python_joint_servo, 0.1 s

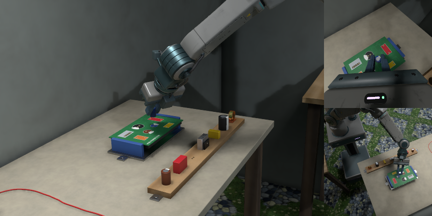R joints -54 57 -18 75 142 -41 99, 647 361 94, 59 -29 -75, -45 -90 0, 17. Torso joints 529. Camera -1 1240 490, 54 -77 -34, -83 -56 -4
arm.servo_j([-0.935, 0.996, -0.314, 1.314, 2.484, -0.721, 1.727])
arm.gripper.move(0.017)
torso.move(0.529)

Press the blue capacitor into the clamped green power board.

arm.servo_j([-0.891, 1.046, -0.257, 1.199, 2.492, -0.872, 1.796])
arm.gripper.move(0.000)
